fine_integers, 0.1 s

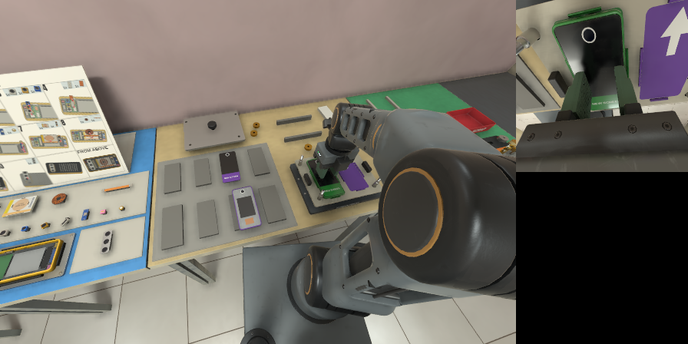R 348 -71 67, 0 0 -100, 17 -99 0, 32. Base. Head -4 54. Camera 12 161 548, 58 -4 -81, -7 -100 0
34847,-7097,6695,31304,2627,-53,3212,0,0,0,-716,9500

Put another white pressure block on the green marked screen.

38107,-8281,7369,31298,2694,-51,5912,-3,0,1,-724,9497
